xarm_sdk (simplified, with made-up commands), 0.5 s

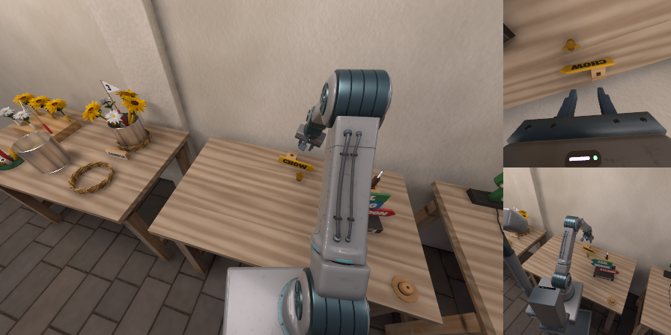R 673 -98 196, 37 -5 -93, 45 88 14, 39. Base. Camera 2 150 804, 66 0 -75, -1 -100 0
arm.set_servo_cartesian([673.3, -98.4, 196.3, 171.6, 20.6, 150.2])
arm.set_gripper_position(299)
base.move(0.0, 0.0, 0.0)

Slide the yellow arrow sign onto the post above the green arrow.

arm.set_servo_cartesian([699.5, -106.2, 162.1, 161.9, -2.7, 103.6])
